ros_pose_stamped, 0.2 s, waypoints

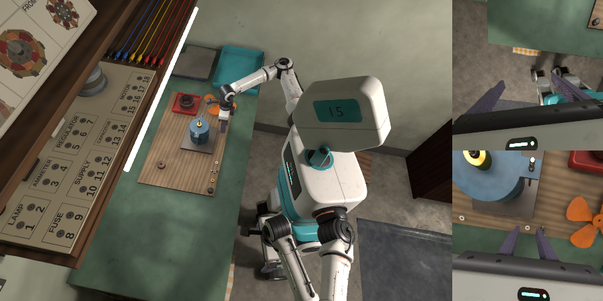R 337 -447 902, 0 0 -100, -26 -97 0, 44. L 272 240 1080, 0 0 -100, 0 -100 0, 128. Base. Camera 484 462 2103, -10 -53 -84, -99 9 6
right_pose: {position: {x: 0.3375, y: -0.4473, z: 0.9019}, orientation: {x: 0.992, y: -0.129, z: -0.001, w: 0.001}}
right_gripper: {position: 0.0442}
left_pose: {position: {x: 0.2724, y: 0.2402, z: 1.0802}, orientation: {x: 1.000, y: 0.001, z: 0.000, w: 0.000}}
left_gripper: {position: 0.1280}
base: {forward: 0.0000, left: 0.0000, turn_left: 0.000}

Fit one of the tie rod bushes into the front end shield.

right_pose: {position: {x: 0.3368, y: -0.4480, z: 0.8879}, orientation: {x: 0.992, y: -0.130, z: 0.000, w: 0.001}}
left_pose: {position: {x: 0.2722, y: 0.2402, z: 1.0801}, orientation: {x: 1.000, y: 0.001, z: 0.000, w: 0.000}}
base: {forward: -0.0001, left: 0.0000, turn_left: 0.000}
